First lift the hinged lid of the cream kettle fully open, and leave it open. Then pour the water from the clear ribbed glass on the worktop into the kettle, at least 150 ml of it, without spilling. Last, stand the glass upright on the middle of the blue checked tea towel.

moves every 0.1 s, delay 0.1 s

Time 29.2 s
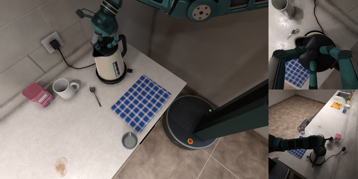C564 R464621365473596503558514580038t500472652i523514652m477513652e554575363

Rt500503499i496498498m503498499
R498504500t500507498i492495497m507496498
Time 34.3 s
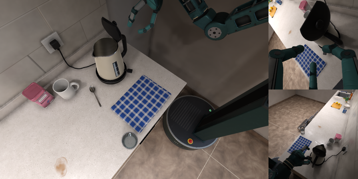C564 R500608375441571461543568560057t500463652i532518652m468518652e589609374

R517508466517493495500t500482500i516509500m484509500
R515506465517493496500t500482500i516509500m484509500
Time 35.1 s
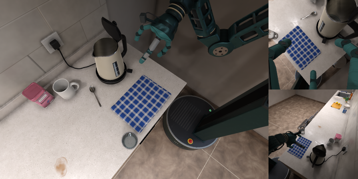C564 R512614344454589495530521593117t500433653i558533653m442533653e589614353

R507504463517492502500
R506503463516492503500
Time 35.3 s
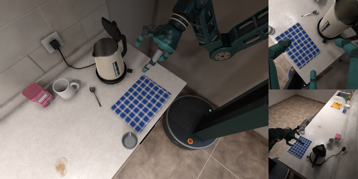C564 R514615337454589504524508597117t500433653i558533653m442533653e589614347

R505503464516491503500
R504504464516491504500
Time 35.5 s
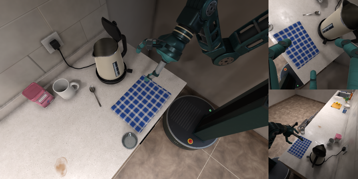C564 R515616329452587512518497598117t500433653i558533653m442533653e589615341

R503504464516491505500
R503504465515491505500
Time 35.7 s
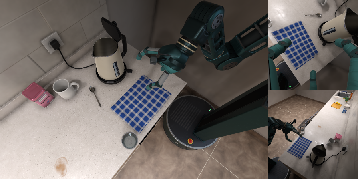C564 R515616323449584517513488598117t500433653i558533653m442533653e590615338

R502504465515491506500
R501505465515491507500
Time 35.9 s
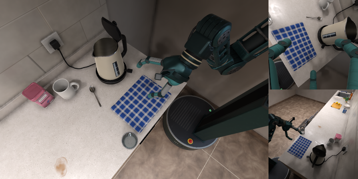C564 R515617316445580523508477597117t500433653i558533653m442533653e592615333

R501506465515490507500
R500506465514490508500
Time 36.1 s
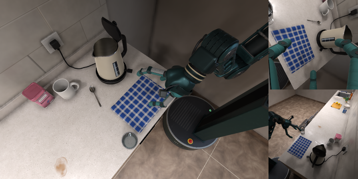C564 R515618308440574529503466594117t500433653i558533653m442533653e594615328

R500507465513490508500
R499509466513490508500
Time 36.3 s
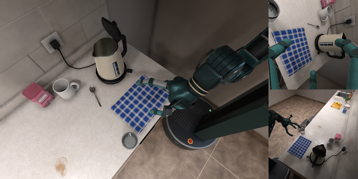C564 R515619299432566532497454589117t500433653i558533653m442533653e597615323

R498510467513490509500
R498510467513490510500
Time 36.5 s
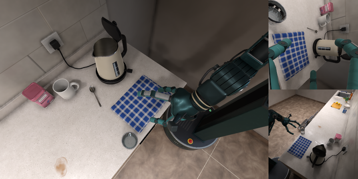C564 R514621292426558534494445583117t500433653i558533653m442533653e599615320

R498512467512490510500
R497514467512489510500
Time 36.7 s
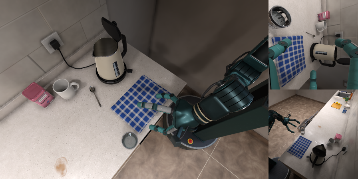C564 R513623285420549533492436577117t500433653i558533653m442533653e601615318

R496516467512489511500
R496518467511489511500
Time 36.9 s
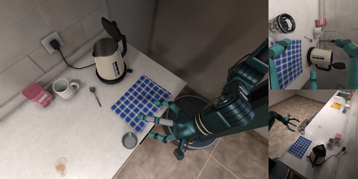C564 R512625280415543532492431571117t500433653i558533653m442533653e602615317

R496520468510489511500
R496522471509490511500
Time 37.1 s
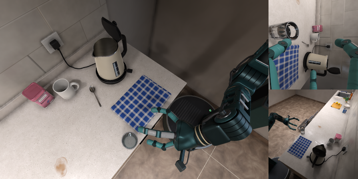C564 R511630271409531527493422563117t500433653i558533653m442533653e604615314

R496523474508490510500
R498522480507492508500
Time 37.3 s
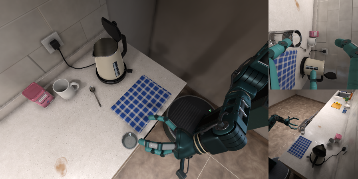C564 R510633266406523524494419558117t500433653i558533653m442533653e604614313

R500519485505494506500
R500511492
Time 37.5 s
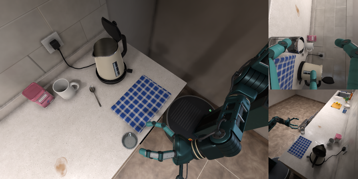C564 R509638261403516519496415553117t500433653i558533653m442533653e604614312

R500504498
hold
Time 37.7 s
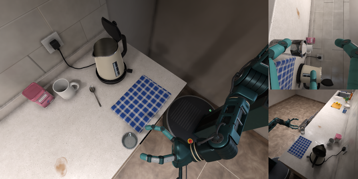C564 R509640259402513517497414551117t500433653i558533653m442533653e604613311

hold
hold
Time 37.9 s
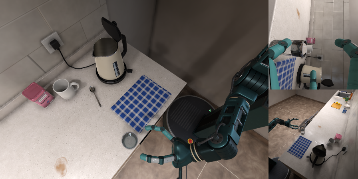C564 R509641259402513517497414551117t500433653i558533653m442533653e604613311

hold
R500502500
R500508500e500508501
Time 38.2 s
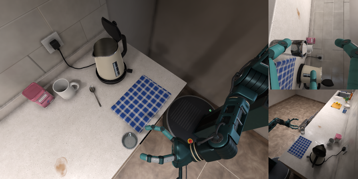C564 R509641259402513517497414551117t500433653i558533653m442533653e604613311

R500516500e500517501
R500523500e500522501
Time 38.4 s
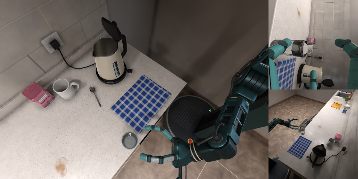C564 R509643259402513517497414551117t500433653i558533653m442533653e604617311

R500527500e500522500
R500525500e500522500
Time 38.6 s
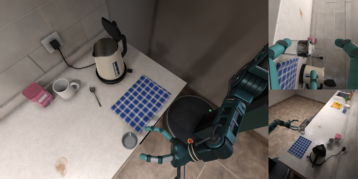C564 R509647259402514517497414551117t500433653i558533653m442533653e604619311

R500522500e500522500
R500520500e500522501
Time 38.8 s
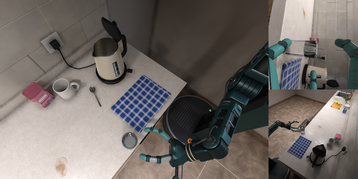C564 R509654259402513517497414551117t500433653i558533653m442533653e604626311

R500518500e500522501
R500513500e501520501
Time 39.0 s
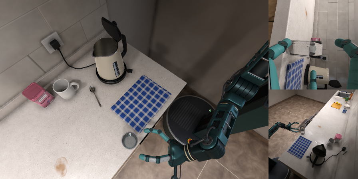C564 R509657259402513517497414551117t500433653i558533653m442533653e604628311

hold
hold
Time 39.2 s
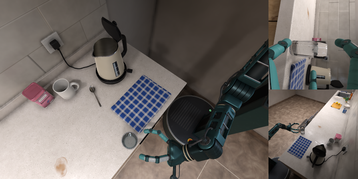C564 R509660259402513517497414551117t500433653i558533653m442533653e604633311

hold
hold
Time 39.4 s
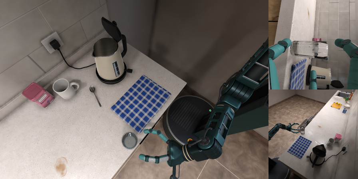C564 R509660259402513517497414551117t500433653i558533653m442533653e604634311

hold
R491502502
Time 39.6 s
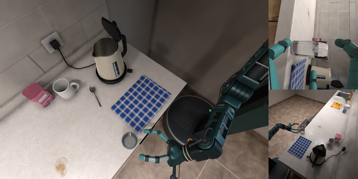C564 R509660259402513517497414551117t500433653i558533653m442533653e604633311

R482504504
R474505505
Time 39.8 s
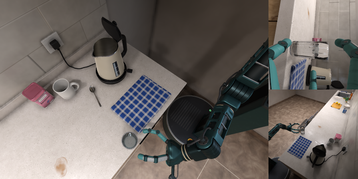C564 R505661260402513517497414551117t500433653i558533653m442533653e602632310

R471506505t500505500i498499500m502499500
R469504505t500508500i493496500m507496500
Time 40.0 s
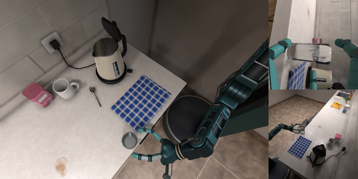C564 R501662261402513517497414551117t500433653i558533653m442533653e600632310

R469504504t500506500i491495500m509495500
R471503503t500502500i496498500m504498500
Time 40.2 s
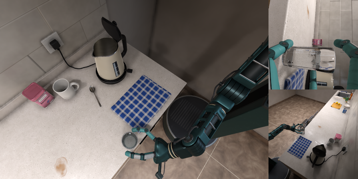C564 R494663262402513517497414551107t500439653i554531653m446531653e596629309

R475502503i497498500m504498500
R481501502t500501500i498499500
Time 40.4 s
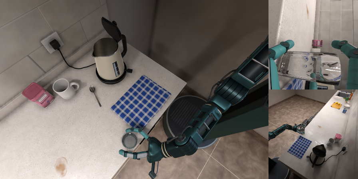C564 R488664263402513517497414551102t500439653i551529653m449529653e591625307

R487500501t500503500
R493500501t500504500
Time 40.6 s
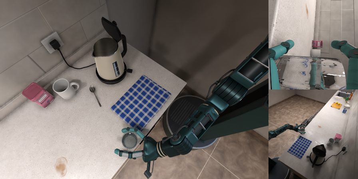C564 R485664263402513517497414551100t500440653i550529653m451528653e587622305

Rt500505500i492496500m508496500
Rt500501500i499500500m501500500
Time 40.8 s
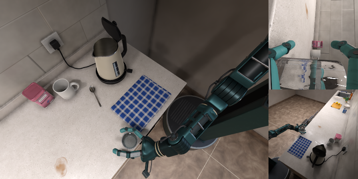C564 R483664263402513517497414551094t500443653i548528653m453527653e586620305

Rt500503500i495497500m505497500
Rt500513499i485491498m515491498
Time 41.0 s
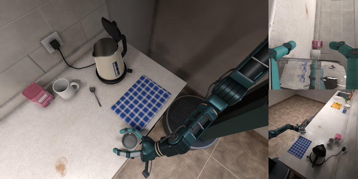C564 R483664263402513517497414551091t500444653i546526653m454526653e586620305

Rt500504500i496498500m504498500
Rt500504500i496498500m504498500
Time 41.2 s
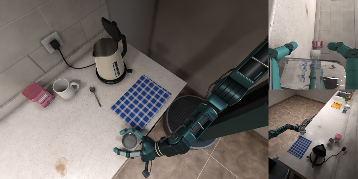C564 R483664263402513517497414551074t500451652i538522652m462522652e586620305

Rt500505501i496498501m504498501
Rt500505500i496498500m504498500
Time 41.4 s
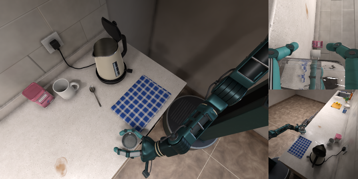C564 R483664263402513517497414551075t500451652i539522652m462522652e586620305

Rt500505500i496498500m504497500
Rt500505500i496497500m505497500
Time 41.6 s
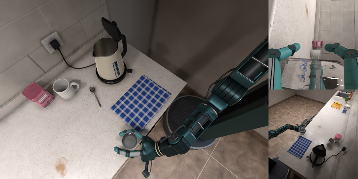C564 R483664263402513517497414551067t500455653i535520653m465520653e586620305

Rt500505500
Rt500505500i496497500m504497500
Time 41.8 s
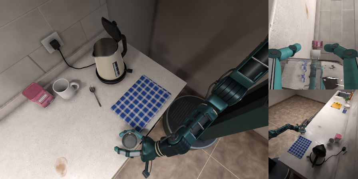C564 R483664263402513517497414551061t500459653i533519653m468519653e586621305

Rt500506500i496497500m499500500
Rt500505500i496497500
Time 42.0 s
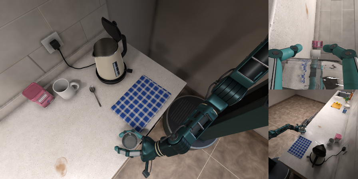C564 R483664263402513517497414551055t500462653i530517652m469518653e586621305

Rt500506500i496497500
Rt500506500i496497500
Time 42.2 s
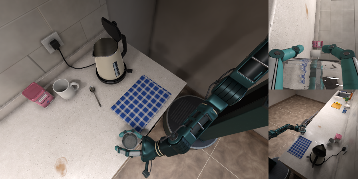C564 R483664263402513517497414551053t500465653i528516652m468519653e586621305

Rt500506500i496497500
Rt500506500i496497500
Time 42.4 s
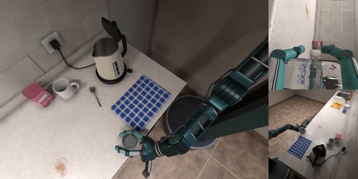C564 R483664263402513517497414551049t500469653i526515652m467519653e586621305

Rt500505500i496497500
Rt500505500i496497500
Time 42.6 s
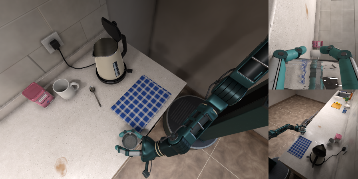C564 R483664263402513517497414551043t500474653i522513653m467519653e586621305

Rt500505500i496497500
Rt500506500i496497500
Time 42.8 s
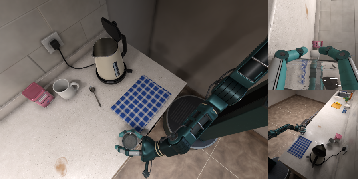C564 R483664263402513517497414551040t500476653i520512653m467519653e586620305

Rt500506500i495497500
Rt500506500i495497500
